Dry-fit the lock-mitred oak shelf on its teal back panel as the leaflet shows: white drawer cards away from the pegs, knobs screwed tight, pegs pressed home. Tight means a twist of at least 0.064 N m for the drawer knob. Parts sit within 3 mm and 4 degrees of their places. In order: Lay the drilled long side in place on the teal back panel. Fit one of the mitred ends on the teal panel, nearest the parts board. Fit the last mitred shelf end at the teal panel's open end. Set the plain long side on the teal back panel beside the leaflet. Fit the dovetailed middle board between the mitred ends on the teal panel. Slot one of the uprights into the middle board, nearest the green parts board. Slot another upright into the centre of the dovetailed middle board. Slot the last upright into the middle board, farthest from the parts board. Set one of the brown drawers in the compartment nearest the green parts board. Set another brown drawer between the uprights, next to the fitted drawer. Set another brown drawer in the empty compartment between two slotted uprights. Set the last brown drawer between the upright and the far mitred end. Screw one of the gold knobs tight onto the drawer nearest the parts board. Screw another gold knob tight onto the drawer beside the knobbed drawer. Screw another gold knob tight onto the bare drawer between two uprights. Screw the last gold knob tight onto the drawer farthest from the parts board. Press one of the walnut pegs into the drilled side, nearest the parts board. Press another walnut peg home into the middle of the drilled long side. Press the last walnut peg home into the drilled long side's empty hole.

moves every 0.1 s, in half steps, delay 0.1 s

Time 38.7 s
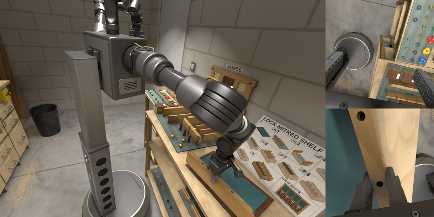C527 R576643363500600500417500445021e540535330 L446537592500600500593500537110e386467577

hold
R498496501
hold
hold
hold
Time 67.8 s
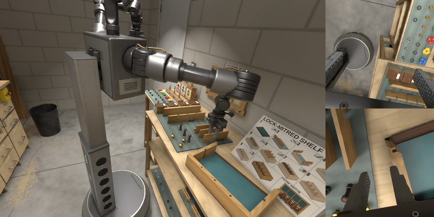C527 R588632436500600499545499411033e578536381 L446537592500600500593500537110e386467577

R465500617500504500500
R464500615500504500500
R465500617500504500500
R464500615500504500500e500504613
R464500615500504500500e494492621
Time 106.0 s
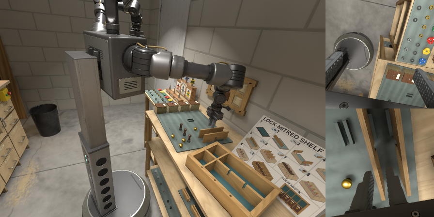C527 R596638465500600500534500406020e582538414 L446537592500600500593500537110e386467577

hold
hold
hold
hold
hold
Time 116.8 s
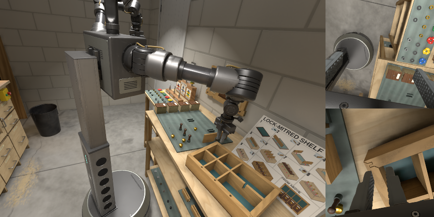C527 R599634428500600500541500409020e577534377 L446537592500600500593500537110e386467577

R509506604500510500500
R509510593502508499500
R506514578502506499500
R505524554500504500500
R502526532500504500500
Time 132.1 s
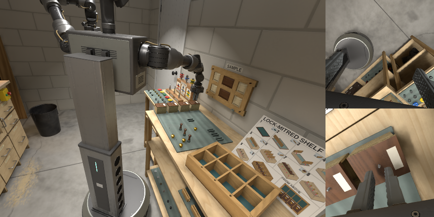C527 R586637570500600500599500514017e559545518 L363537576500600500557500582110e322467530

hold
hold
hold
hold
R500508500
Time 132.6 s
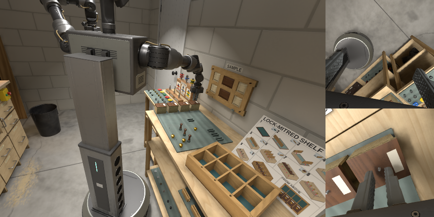C527 R586637570500600500599500514017e557546520 L363537575500600500557500582110e322467530

R498518501501500502500
R500526500
R500524500
R500514500
R500506500
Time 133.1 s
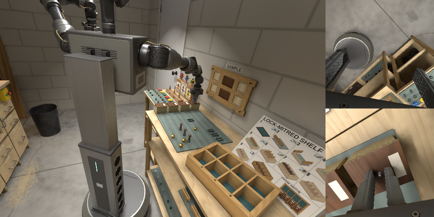C527 R586642570500600500599500514017e554550521 L363537576500600500557500582110e321467530

hold
hold
hold
R500500500500500500483
hold
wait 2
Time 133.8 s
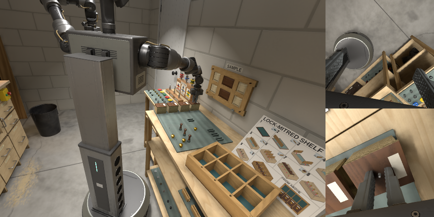C527 R586642570500600500599500514015e553550521 L363537576500600500557500582110e321467530

hold
hold
R500488500
R500468500
R500442500
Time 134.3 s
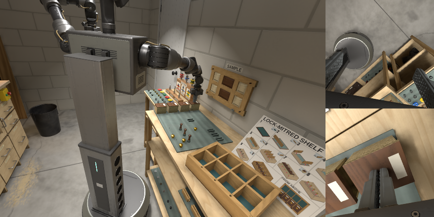C527 R586641570500600500599500514004e554550521 L363537576500600500557500582110e321467530

R499422498
R501410494
R502410489
R507424471
R513444443498498501500e568444433
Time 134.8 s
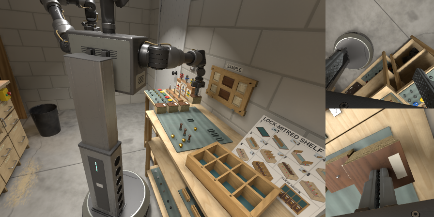C527 R586622569500600501599500514004e564536516 L363537575500600500557500582110e322467530

R519466413498496501500e581452405
R519480391500496500500e581458387
R519490380500496500500e575472378
R518496375498496501500e564484379 Le500500500
R514500376498494501500e553496381
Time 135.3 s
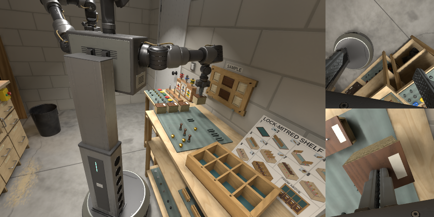C527 R591615546501600500599499517004e582525493 L364537575500600500557500582110e322467530

R511498380e545498379
R509504376498494501500e538504376
R508500377e528506379
R506500376498494501500e520508379
R503500374
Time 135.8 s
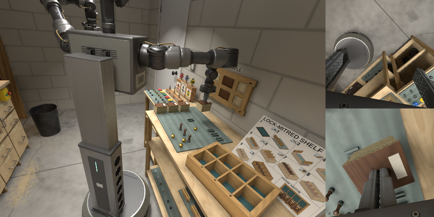C527 R594616516500600500598500521004e593525463 L363537576500600500557500582110e321467530

R499500376500494500500
R495502376
R491500378500496500500
R489500378498496501500
R488500376499494503500
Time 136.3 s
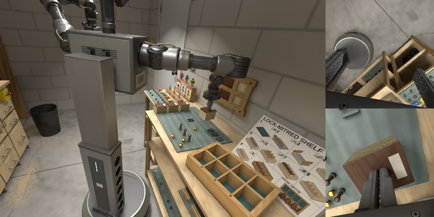C527 R594616486501600500597499525004e593529432 L363537576500600500557500582110e321467530

R486502377e463510378
R480502376500496500500e455490381
R478500376499494498500e449466390 Le500502500
R474498378e441450397
R473500379498496501500e439436408
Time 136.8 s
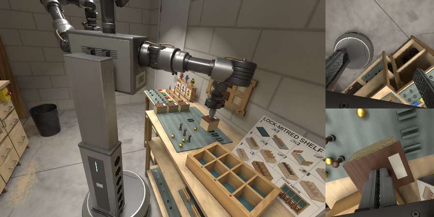C527 R589616456500600500596500529004e583530402 L364537575500600500557500582110e321467530

R471500380498496501500e434436414
R468500380500494500500e423444412
R465500382e414464413
R460500382500496500500e407476418
R460500385498496501500e407482425
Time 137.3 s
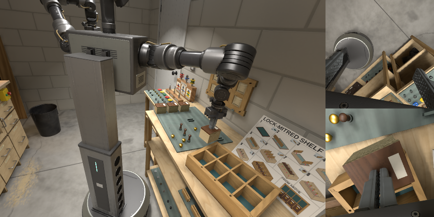C527 R582617427501600500595499533004e566516380 L364537576500600500557500582110e321467530

R459500391498496501500e403484430
R462504403501496502500e409488443
R464512413500496500500e426478460
R471518431e453470480
R480526451498498501500e486472497
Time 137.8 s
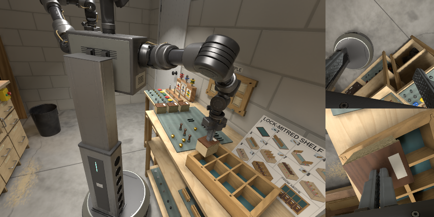C527 R573618402500600500593500536004e544512364 L363537575500600500557500582110e321467530

R490524473e502484503
R497512488e505492504
Re501496502
hold
hold
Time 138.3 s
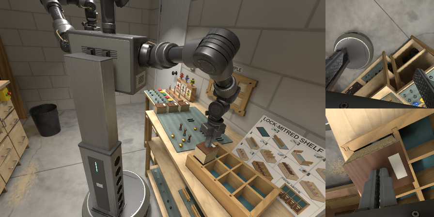C527 R571622397499600500593501537004e542509364 L364537576500600500557500582110e321467530

R498500501
R498504501502498499500e501498502
R499508503e509494506
R501510502e513492508
R501510502e517494511
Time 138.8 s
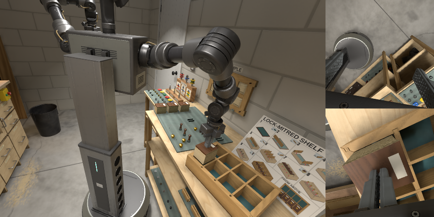C527 R571623397500600500593500537004e543508364 L363537575500600500557500582110e321467530

R500512500e517496511
R500510500e513496508
Re510498508
hold
hold
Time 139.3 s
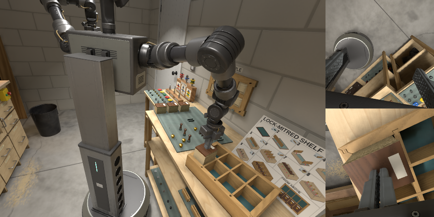C527 R571625397500600500593500537004e546507367 L363537575500600500557500582110e321467530

hold
R500516500e516504509
R500534500e529510514
R500548500
R500552500
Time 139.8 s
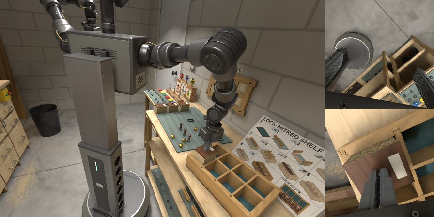C527 R571629397500600500593500537004e549508368 L363537575500600500557500582110e321467530

R500550500
R500542500
R500532500
R500524500
hold
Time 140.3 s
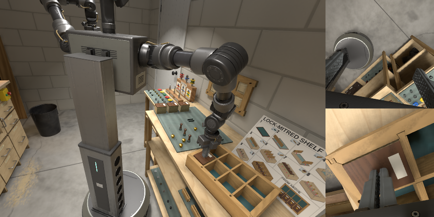C527 R571640397500600500593500537004e553517369 L363537575500600500557500582110e321467530

R500504500
hold
hold
R500500500499500498513
hold
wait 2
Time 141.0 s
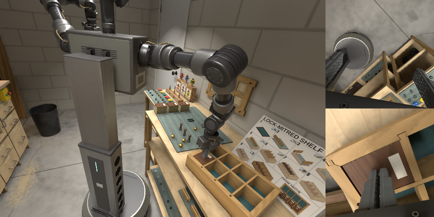C527 R571641397501600500593499537004e554518369 L363537575500600500557500582110e321467530

hold
hold
R498488501
R499470503
R504456514500506500500
R517456537500514500500e515470516
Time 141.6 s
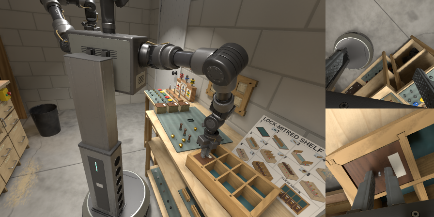C527 R571639397501600500593499537017e553516369 L363537575500600500557500582110e321467530

R528464563500522500500e532488527
R536478584501530502500
R541490598501536502500
R541496605500540500500
R536500605500542500500e570532566
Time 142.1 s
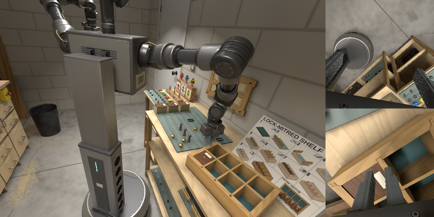C527 R576631410500600500598500522017e562513377 L363537575500600500557500582110e321467530

R531500604500544500500e563534562
R527500602500544500500e560536568
R523500600500542500500e555528569
R517502599500542500500e551534574
R515500598500542500500
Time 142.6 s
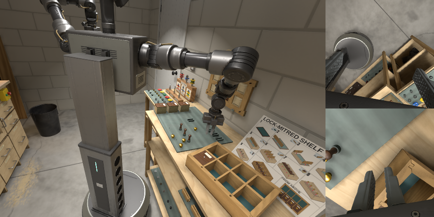C527 R585631438500600500599500483017e578521393 L363537575500600500557500582110e321467530

R508500595500542500500
R503500592499542498500
R498500590499542498500
R495500590500542500500
R491500588500542500500
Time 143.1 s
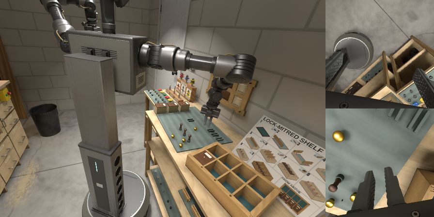C527 R586632461500600500586500450017e588527411 L363537575500600500557500582110e321467530

R487502585500544500500
R482500581500542500500
R478500582502542499500
R471500579502542499500
R467500577500542500500
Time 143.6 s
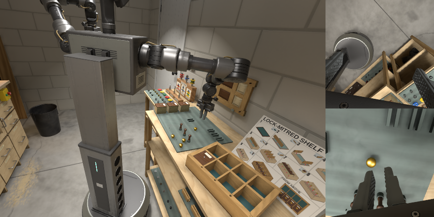C527 R583632482500600500563500423017e593533430 L363537576500600500557500582110e321467530

R463500575500542500500e506514585
R460500574500542500500
R455500573500544500500
R448502570500544500500
R444500568500542500500
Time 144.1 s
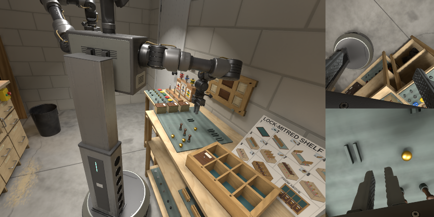C527 R574632500500600500532500405017e594537450 L363537576500600500557500582110e321467530

R440500566500542500500
R434500563500542500500
R430502561500542500500e479504591
R427500560500542500500e474498594
R422500559500542500500e469490598
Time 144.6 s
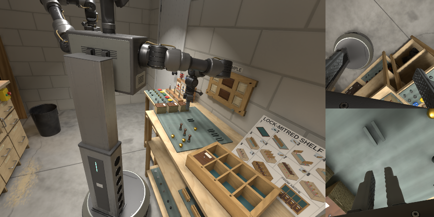C527 R558632516500600500497500400017e590541471 L363537575500600500557500582110e321467530

R417500555500544500500e461490600
R413500553500542500500e455488599
R408500554500542500500e448490599
R404500551500542500500e441494596
R402500548500542500500e437504590
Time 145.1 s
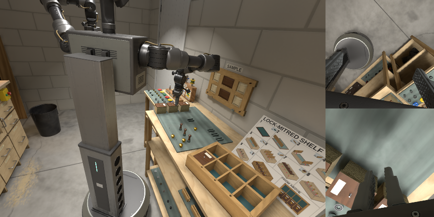C527 R538632530500600500462500407017e580538495 L363537576500600500557500582110e321467530

R401502542500540500500e428494591
R406506536500536500500e432494579
R414510533500534500500
R431516526501526502500
R450526519501518502500
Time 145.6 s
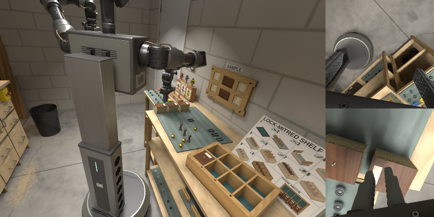C527 R515633540501600499435500424017e563538516 L363537576500600500557500582110e321467530

R474524508500510500500
R489514502
hold
hold
hold
